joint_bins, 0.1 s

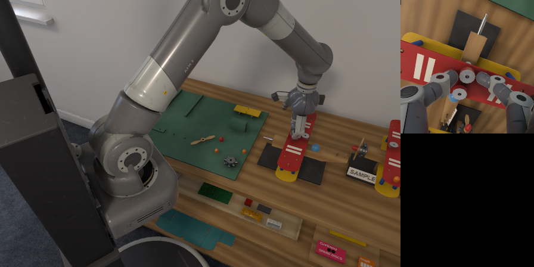R joints -2 39 -7 92 -9 58 -71, 656 -34 929, 0 0 -100, 67 74 0, 29, tips 0 -27 176, 30 120 161, 0 25 178, -30 118 163. Torso joints 772. Base. Camera -50 -518 1636, 40 63 -67, 84 -55 -2

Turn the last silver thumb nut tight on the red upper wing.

134 128 136 128 121 128 100 42 128 131 128 128 129 127 128 124 128 128 128 128 128 128 128 128
